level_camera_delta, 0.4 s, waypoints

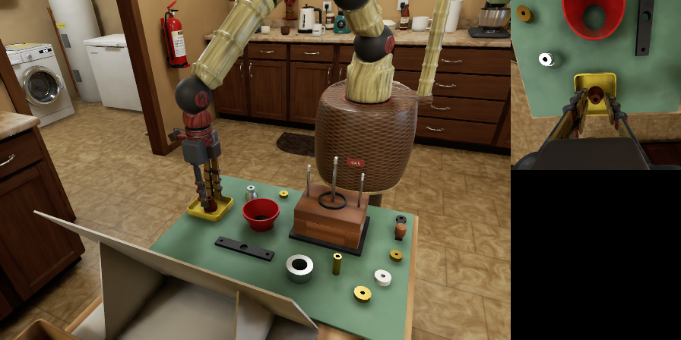R -152 502 724, 0 100 0, -42 0 -91, 35. Camera 1399, -3 51 86, 100 5 0

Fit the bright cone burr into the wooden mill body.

R500484500
